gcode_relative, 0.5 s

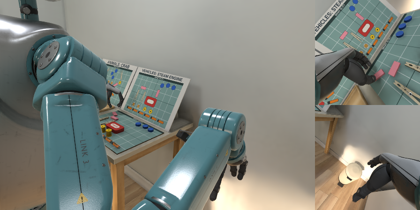R 351 -444 884, 0 0 -100, 100 0 0, 96, tips 15 -12 123, 21 106 124, 4 106 125. L 563 372 810, 0 0 -100, -94 34 0, 32, tips 15 -24 124, 24 -70 125, 6 -71 125. Base. Camera -80 -613 1242, 67 66 -34, 71 -70 4

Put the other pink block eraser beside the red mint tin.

T2 G91 G1 X-0.2 Y0.8 Z-20.1 A0.0 B0.0 C0.0 S32.2
